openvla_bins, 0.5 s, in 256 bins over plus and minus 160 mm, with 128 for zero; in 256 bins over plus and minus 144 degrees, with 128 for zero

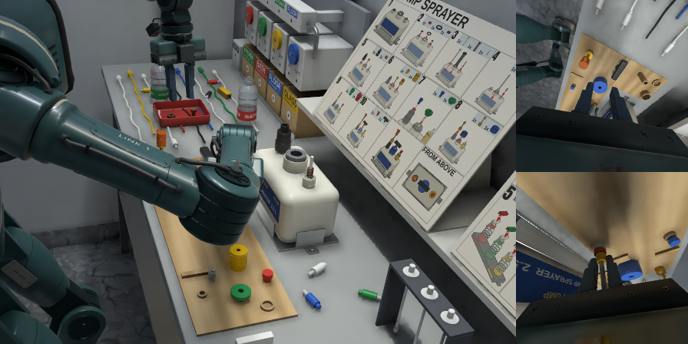R -53 50 1189, -7 50 87, -100 -3 -7, 16. L -169 -172 1270, 2 93 38, 84 -22 49, 30. Base. Camera 689, 7 -86 -50

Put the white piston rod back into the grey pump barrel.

128 128 128 128 128 128 88 128 128 128 128 128 128 71 128 128 128
